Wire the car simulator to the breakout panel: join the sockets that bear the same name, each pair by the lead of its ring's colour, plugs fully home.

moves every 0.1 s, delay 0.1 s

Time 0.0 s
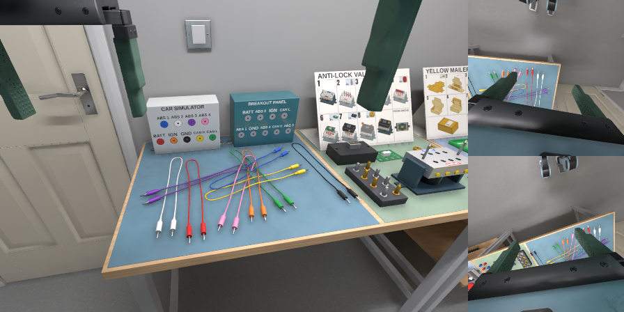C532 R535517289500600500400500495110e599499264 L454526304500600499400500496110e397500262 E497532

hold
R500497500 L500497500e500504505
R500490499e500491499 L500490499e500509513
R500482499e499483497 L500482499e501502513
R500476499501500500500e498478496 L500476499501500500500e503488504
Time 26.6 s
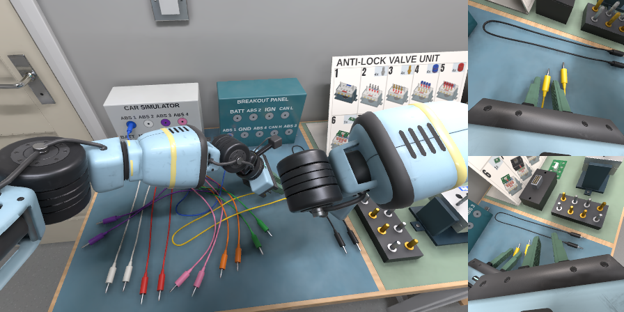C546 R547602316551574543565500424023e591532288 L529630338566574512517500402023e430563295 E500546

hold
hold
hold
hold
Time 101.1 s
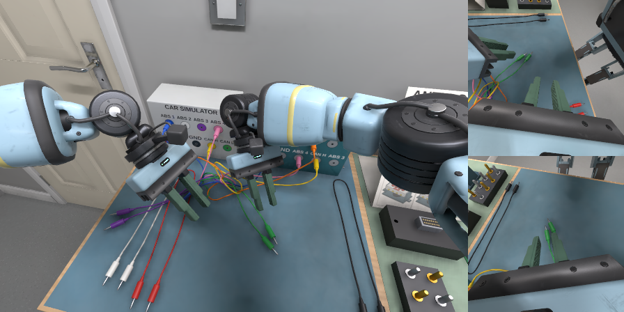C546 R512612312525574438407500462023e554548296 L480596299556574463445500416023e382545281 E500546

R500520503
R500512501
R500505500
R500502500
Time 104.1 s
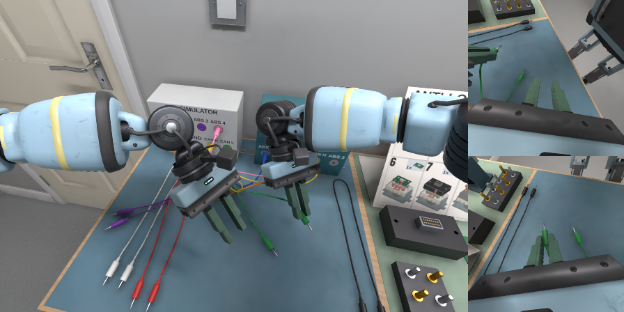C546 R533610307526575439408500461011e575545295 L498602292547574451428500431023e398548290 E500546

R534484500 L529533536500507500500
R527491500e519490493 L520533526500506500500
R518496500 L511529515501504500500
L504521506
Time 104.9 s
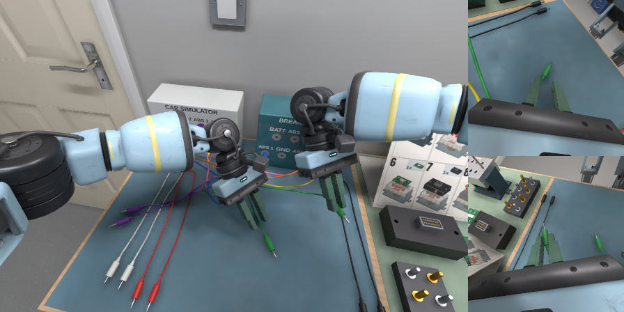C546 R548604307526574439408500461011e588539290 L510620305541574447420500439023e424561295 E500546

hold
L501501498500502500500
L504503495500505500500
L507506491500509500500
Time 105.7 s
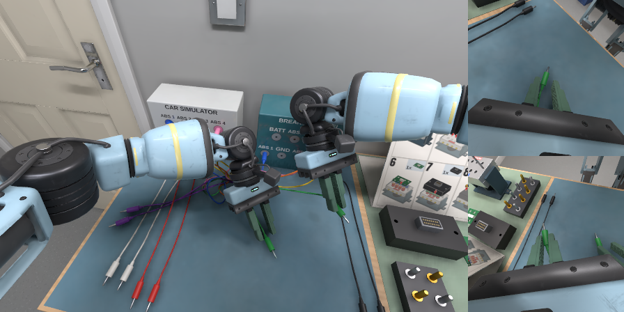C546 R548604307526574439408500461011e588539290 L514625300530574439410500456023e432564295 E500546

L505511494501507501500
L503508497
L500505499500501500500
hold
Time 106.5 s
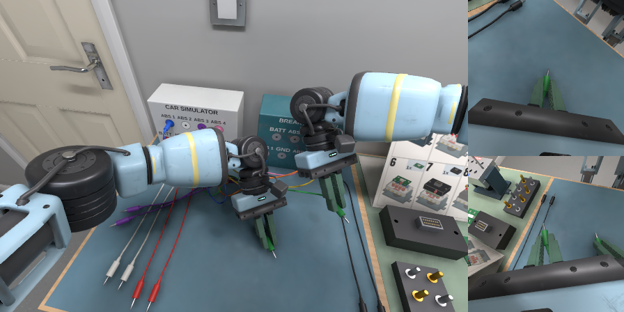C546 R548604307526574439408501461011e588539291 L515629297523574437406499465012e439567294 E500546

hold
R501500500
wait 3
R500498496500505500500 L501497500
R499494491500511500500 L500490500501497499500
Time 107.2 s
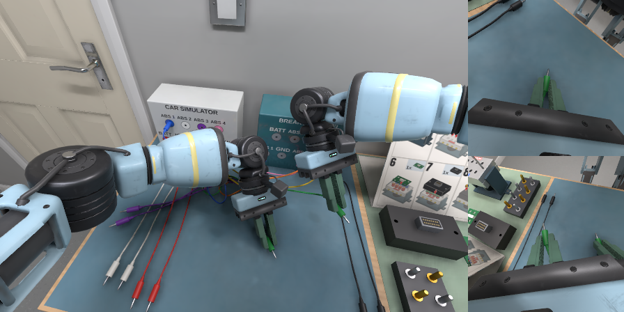C546 R548604307526574438408501462011e588539290 L515629297523574437406500465012e439566294 E500546

R497488484500519500500 L497477501500491500500
R495483479500527500500 L493466502500484500500e465478505
R496478477500533500500 L488458504500475500500e449472503
R496476478500537501500 L483453505500468500500e438469497
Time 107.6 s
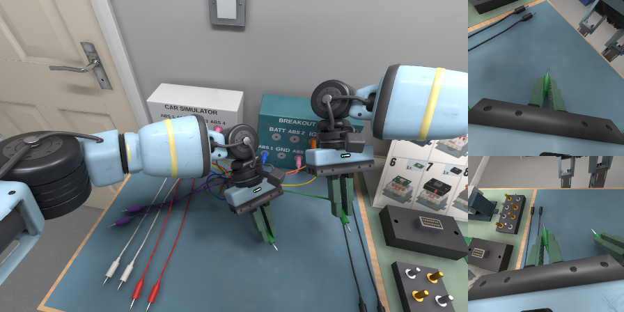C546 R546598299505575434400501493011e597537286 L513618298534575443414500449012e430561295 E500546

R496475481500538501500 L478451505499466499500e435467490
R497474484500539501500 L474450507499466499500
R498475489499539500500e539492461 L474453512499466500500e468481490
R499476495499538500500e534493460 L475455519499465500500e457462479
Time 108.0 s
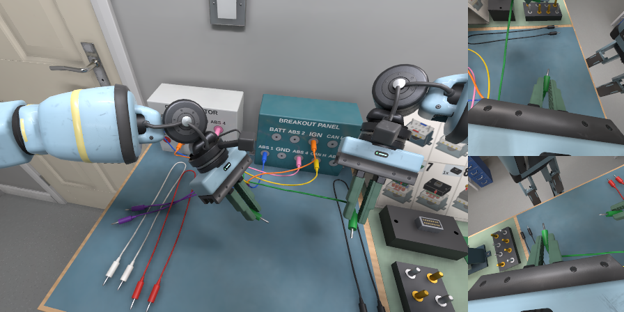C546 R545588292468575442412500548011e615533272 L504597301558575467450500413012e404547292 E500546

R500481502500538501500e530498460 L476463526500465499500e465454478
R502486506500538501500e527500461 L477471533500466499500e473463480
R503492511500538500500 L479485540499466500500
R504496516500538500500 L480493546500465500500
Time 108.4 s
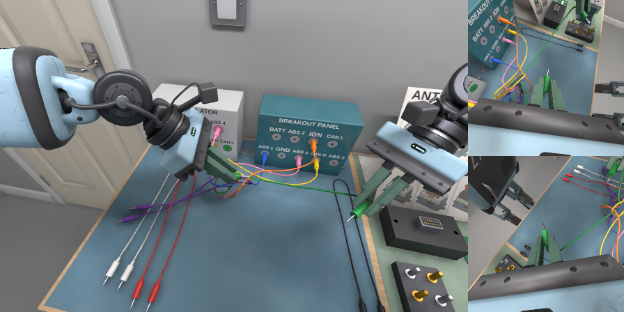C546 R545580294442574467451500587011e628531256 L494583314567574500500500400012e388531284 E500546

R504498520500538500500 L484498550500465500500
R505499522500538500500 L488500552500465500500e517470501
R506500523501536500500 L493500548500467500500
R506500523501535500500 L496500543500469501500e525483508
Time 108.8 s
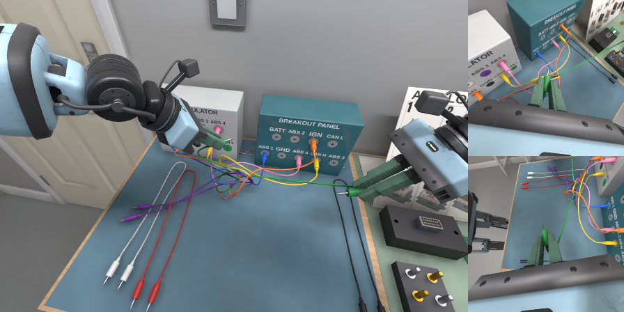C546 R547580302433575503505500600011e635534243 L487582335559574533549500413012e389520281 E500546

R505501522500533500500 L499503534500470501500e520503512
R505501523500532500500e501495495 L502504527500470500500e522511515
R505502524501532500500 L503508521500470500500
R505506523501531500500e498501507 L503514514500472500500
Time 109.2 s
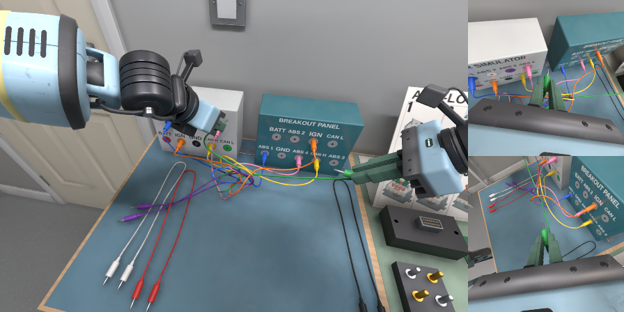C546 R549580312443575534551500586011e636533238 L487583349538575554582500442012e399518285 E500546

R506510522500530500500e497506512 L502521509500474500500
R506514522500530500500e495510518 L501526506500479499500
R505517522501531499500e492514524 L500532502500484500500e511510507
R505518522501533500500e487516530 L500534500500489500500e514518509
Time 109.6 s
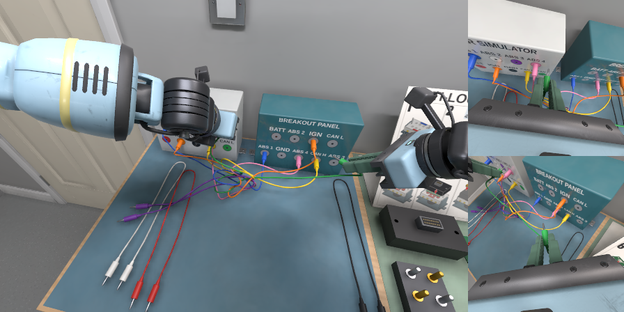C546 R551585321463575555583500556011e635535243 L488593352518575564596500474012e410523291 E500546

R506521523501536500500e481512537 L500537500e510524509
R506523524501537500500e475509543 L500540500e505525506
R504520523501535500500e471507543 L500535503
R504519520500529500500e473507536 L501532503
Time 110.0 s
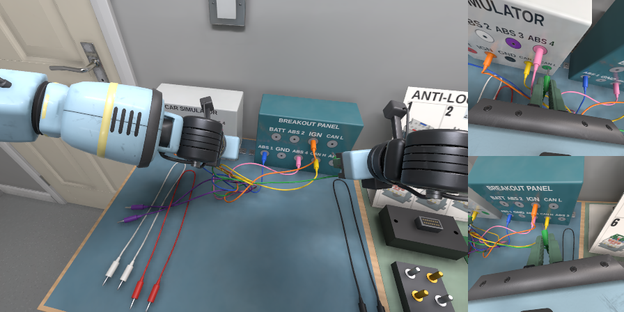C546 R553594331496574567600500507011e627541259 L488609353513575565598500480012e415532294 E500546

R505513519500520500500e479505525 L501522504
R505507517500512500500e486503515 L501512505
R503503514e492501508 L501505504
R502501511e497500503 L501501502
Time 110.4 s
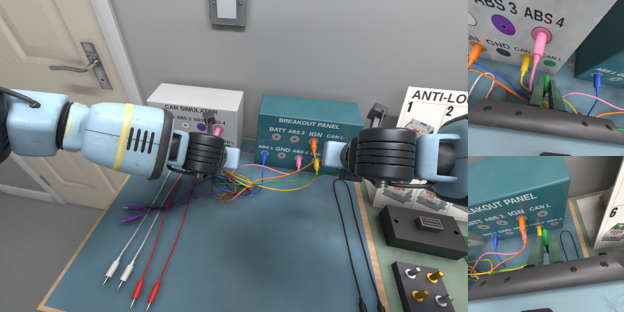C546 R555600339514574566598500480011e617543271 L488617355513575565598500480012e417539296 E500546

R502500508e499500501
R501499505e500499500
hold
hold
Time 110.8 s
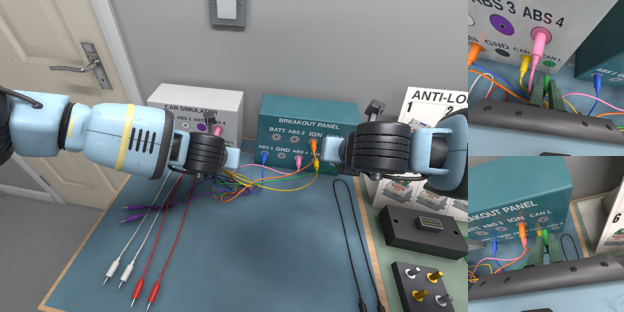C546 R556600342513574566598500480011e617543272 L488617355513575565598500480012e417539296 E500546

hold
R501500501 L500501502
R501501503 L500501504
R501501504 L501501505
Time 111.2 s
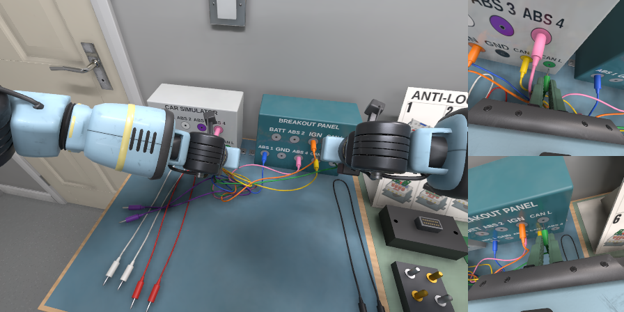C546 R556600342513574566598500481011e617543272 L488617355513575565598500480012e417539296 E500546

R501501504 L501501506
R502500506 L501501507
R502500508 L502500508
R501500506 L502500506
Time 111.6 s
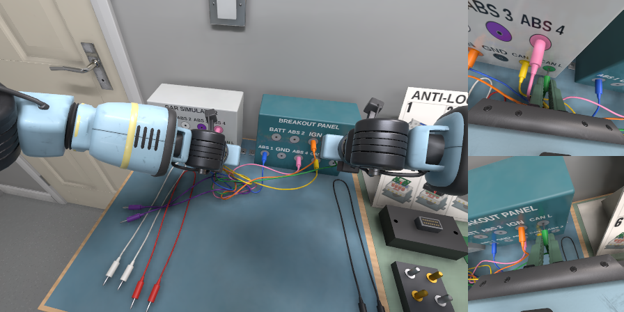C546 R556600344513574566598500481011e617543272 L489618358513575565598500480012e418540296 E500546

R501501504
hold
hold
hold
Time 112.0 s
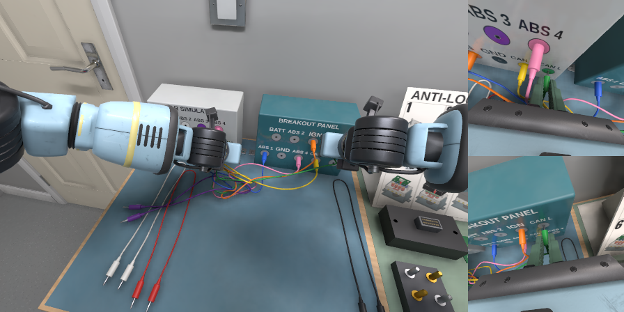C546 R557600345513574566598500480011e616543272 L489618359513575565598500480012e419540296 E500546

R501501506 L500501504
R502501510 L501501508
R502501513 L502501512
R503501514 L502501515
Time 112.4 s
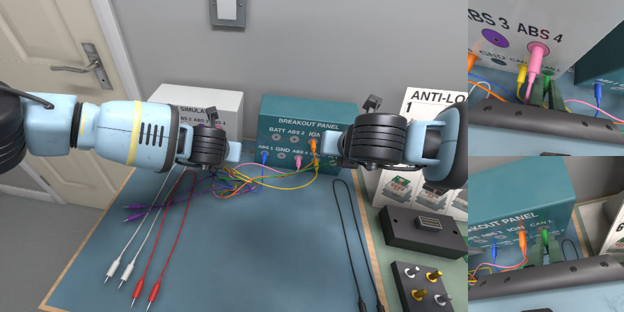C546 R557600347513574565598500481011e616544273 L489618361513575565598500480012e420541297 E500546

R503501516 L502501515
R504501518 L503501515
R504501518 L502501514
R503501514
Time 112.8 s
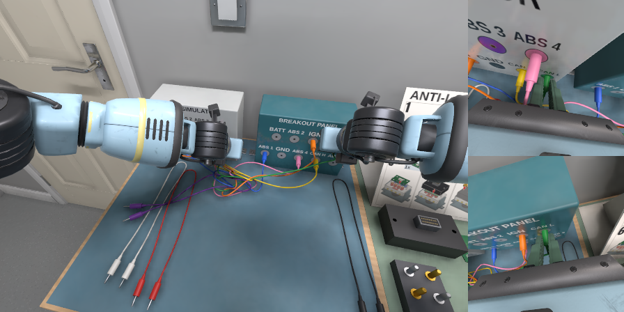C546 R558600350513576564598499481011e615544275 L490618364513576564598500480012e422542298 E500546

R502501511 L501501510
R502501507 L500501506
R501501503 L500501502
R500501500e501498499 L499501499e498497500
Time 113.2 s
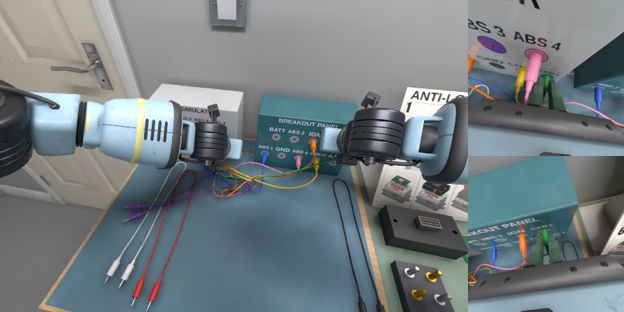C546 R557600348513575565598500481011e616544273 L490618362513575565598500480012e421541297 E500546

R500500500
R500500500
hold
L499500499
hold
R500500499500501500512 L499500499500499500512
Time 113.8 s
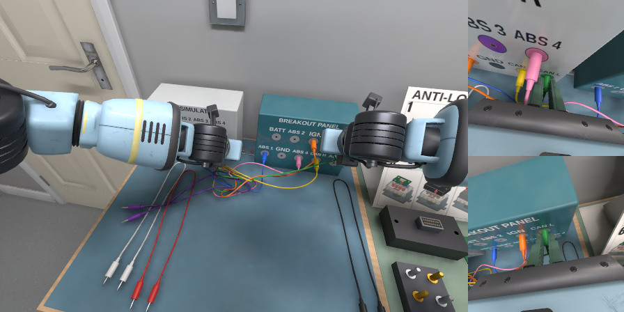C546 R557600348513574566598500481011e616543273 L490617362514574565598500480012e420540296 E500546

hold
hold
R500500500
R500499500 L500500499
R499496494 L499496494
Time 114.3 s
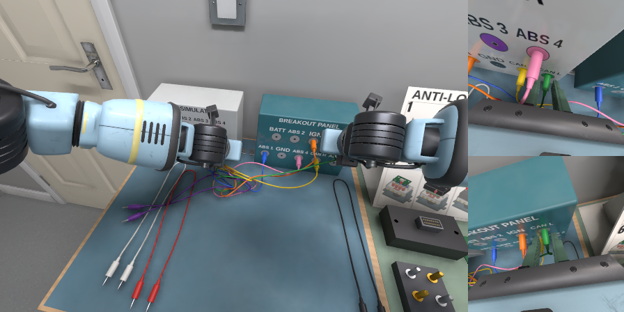C546 R557600348514574566598500480023e615543273 L489617362513574565598500481023e420540296 E500546

R497491487 L497490487
R496486480 L496479480
R494483476500499500500 L495470476e484475494
R491484480500496500500 L491463477500495500500e487470493
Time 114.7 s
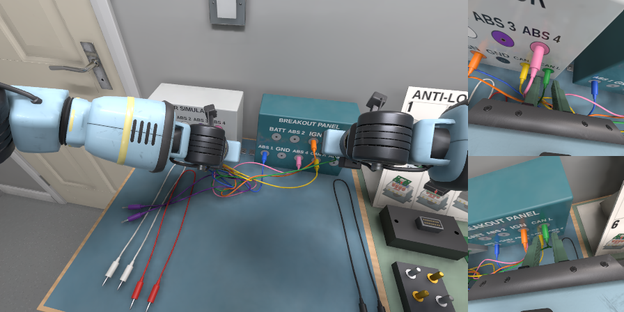C546 R556596342514574566598500480023e617542271 L488613356513574565598500481024e417537295 E500546

R487489487500491500500 L486461481499489500500
R478495497500484500500e502495498 L478463486499482500500
R468498505500479500500e496495504 L468468490500477500500
R457500510500476500500e487496512 L457478488500475500500
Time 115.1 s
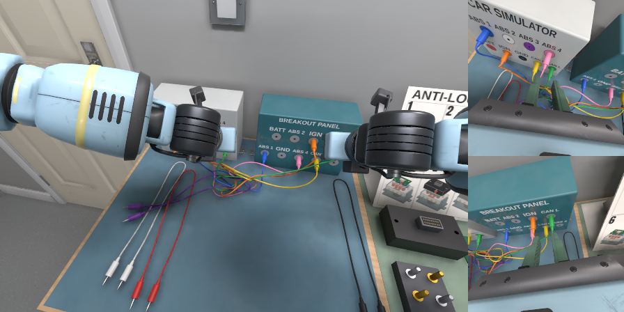C546 R550591337504574567600500494023e618539270 L482597348503575567600499496024e412525292 E500546

R447501511499475500500 L448488485499474500500
R439499512500476500500 L444493482500474500500
R434501510500476500500e466500527 L442501479500474501500e476497490
R431500509500475500500e462497526 L441504476499474501500e475498488
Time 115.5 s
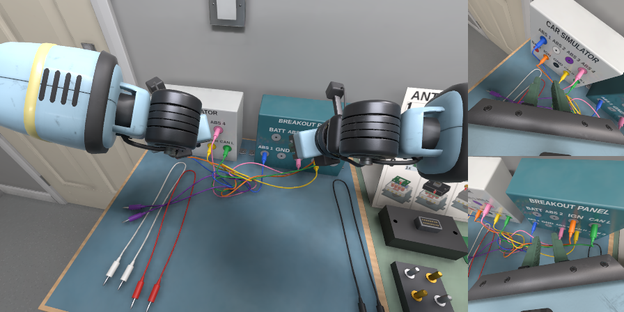C546 R528592342481574564596500529023e610539277 L461590342479574563594499533024e404521289 E500546

R431500507500476500500e460498524 L441507474499474500500e473501487
R430499505500476500500e457499522 L441511472500474500500e473506487
R430501503500475500500e455501520 L442516470500474500500e473509487
R431505501500475500500e452505518 L448518469500475500500
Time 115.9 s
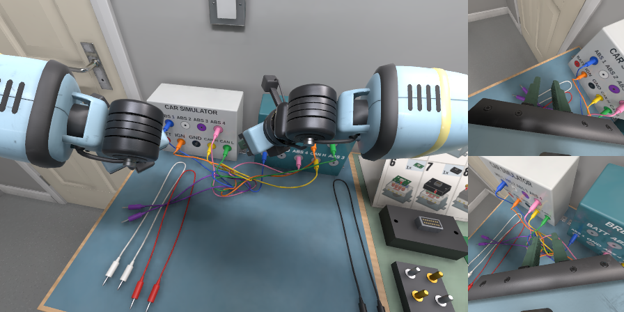C546 R494591345457575551576499565023e587538291 L433593329454574548572499569024e389522281 E500546

R431510500500476500500e449509515 L456518469499475501500
R434515497500476500500 L468516473499478501500
R440518494500476500500 L480512480500483500500
R450523489500476500500 L490509488500491500500
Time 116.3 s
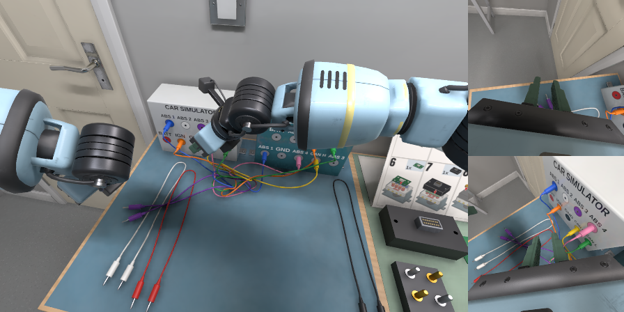C546 R468595344443575535551499586023e570542295 L417600318441574532547500588024e383526279 E500546

R459523486500477501500 L497505496
R472520487500481501500 L500503499
R483516491500487500500
R493511495500494500500
